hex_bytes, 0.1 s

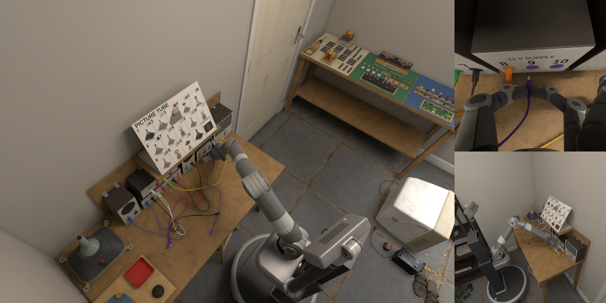R -19 1417 993, -47 82 31, 68 11 73, 4, tips 0 -17 158, 30 126 155, 0 11 160, -30 126 156. Camera 1460, 6 81 59, 100 -7 0

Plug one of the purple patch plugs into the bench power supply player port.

80B805807800800800FFF800800800800800800800800800800800800
